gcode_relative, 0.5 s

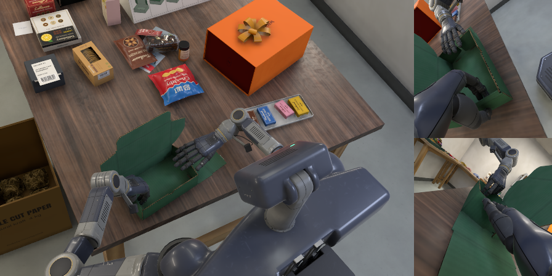R 488 -156 -3, 3 49 -87, -1 87 49, 29, tips 55 104 75, 26 142 99, 5 153 102, -18 145 97, -40 122 86. L 462 113 39, -1 10 -99, -8 99 10, 20, tips 15 -30 123, 23 -63 125, 6 -66 124, -10 -42 59, -21 -41 53. Base. Camera -178 476 1496, 41 -41 -82, -60 -80 10

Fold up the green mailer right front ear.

T1 G91 G1 X-2.9 Y0.2 Z-0.9 A0.0 B2.4 C0.5 S30.8
T1 M100 (index) 0.8 4.8 -6.3
T2 G91 G1 X1.7 Y3.1 Z-2.6 A1.7 B-1.4 C-0.5 S0.0
T2 M100 (thumb) 1.2 -10.1 -4.2
T2 M100 (index) -0.8 4.8 -1.2
T2 M100 (middle) 0.0 3.8 -1.0
T2 M100 (ring) 0.0 -0.7 -1.1
